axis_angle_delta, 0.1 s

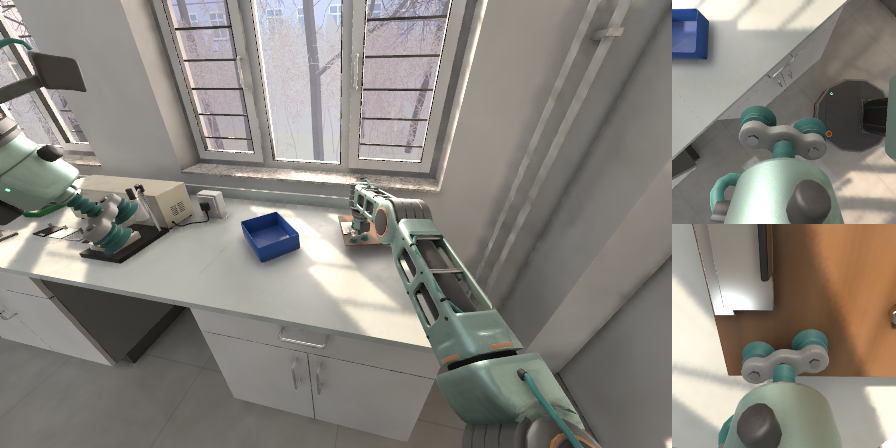R 680 -521 45, 0 2 -100, -20 -98 -2, 0. L 443 29 417, 11 -48 -87, -97 15 -20, 40. Camera 125 -50 555, 71 -47 -52, -55 -83 0

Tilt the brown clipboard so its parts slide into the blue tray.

right position: -0.8 2.9 2.8; rotation: -0.10 0.01 0.99 8.6
left position: 0.0 0.1 0.0
